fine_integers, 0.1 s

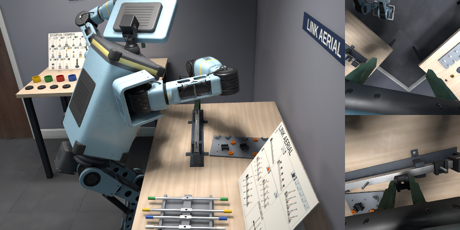R 414 -52 882, 0 0 -100, 50 87 0, 29. L 289 356 1136, 0 0 -100, 0 100 0, 110. Base. Camera -307 -1402 1628, 35 82 -46, 90 -43 -7
41398,-5222,88176,8067,30355,-18,2904,28932,35596,113614,-1,31414,2,11000,0,0,0

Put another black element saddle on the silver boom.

41400,-5222,87476,8073,30367,-23,7,28951,35584,113617,-1,31415,8,11000,-1,-16,-1
